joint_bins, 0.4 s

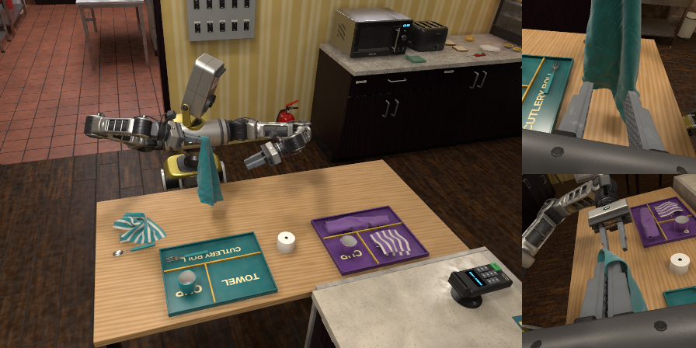R joints 140 39 -111 82 -1 61 -56, 428 -35 402, 0 93 -36, 100 0 0, 2. L joints 104 63 -83 95 155 -69 114, 429 153 266, -1 -93 -36, -99 6 -14, 34. Torso joints 289. Base. Camera 1707 -229 1178, -77 26 -58, 29 95 4

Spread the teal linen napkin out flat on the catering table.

140 107 127 87 112 173 148 7 48 136 181 145 156 156 102 79 129 128 128 128
